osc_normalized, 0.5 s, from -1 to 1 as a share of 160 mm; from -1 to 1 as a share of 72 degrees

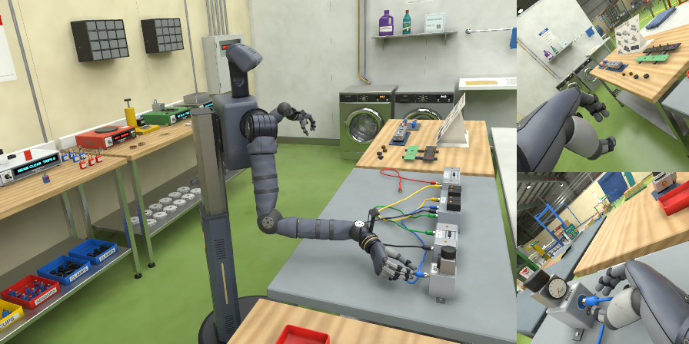R 387 -683 56, 68 -67 -31, -70 -72 0, 24, tips 15 27 124, 24 66 125, 6 66 125, -10 40 66, -22 39 59. L 489 408 244, 32 14 -94, -81 -47 -35, 33, tips 15 -23 124, 23 -71 125, 6 -70 126, -10 -40 66, -21 -39 59. Base. Camera -266 -1622 778, 21 92 -33, 97 -24 -8

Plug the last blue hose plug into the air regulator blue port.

[-0.007, 0.008, -0.019, 0.000, 0.000, 0.000, 0.52, 0.000, 0.000, 0.000, 0.000, 0.000, 0.000, 0.000, 0.000, 0.000, 0.000, 0.000, 0.000, 0.000, 0.000, 0.000, 0.000, 0.000, 0.000, 0.000, 0.000, 0.000, 0.32, 0.000, 0.000, 0.000, 0.000, 0.000, 0.000, 0.000, 0.000, 0.000, 0.000, 0.000, 0.000, 0.000, 0.000, 0.000, 0.000, 0.000, 0.000]
